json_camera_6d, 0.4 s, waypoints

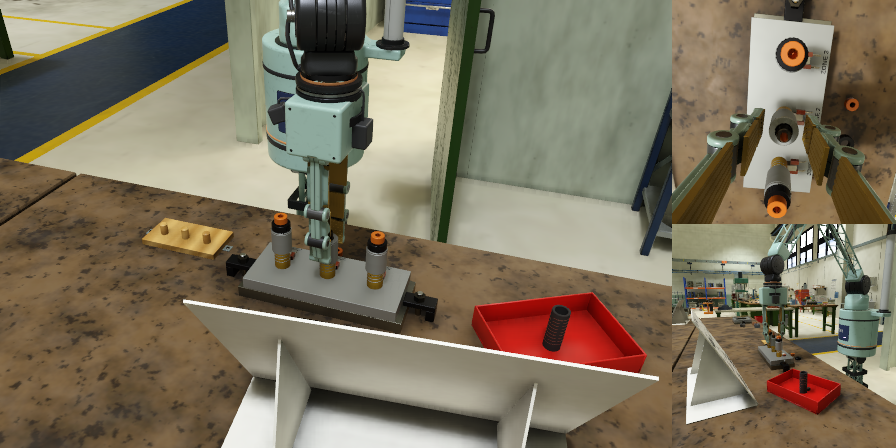R -13 22 910, -2 84 54, 36 -50 79, 49. Camera 624, 1 -84 -54
{"arm": {"position": [-0.013, 0.022, 0.910], "rotation": [-0.934, -0.206, 0.292, 0.357, -0.501, 0.788], "gripper": 0.049}}

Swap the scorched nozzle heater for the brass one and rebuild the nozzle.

{"arm": {"position": [-0.013, 0.005, 0.899], "rotation": [-0.934, -0.206, 0.292, 0.357, -0.501, 0.789], "gripper": 0.049}}
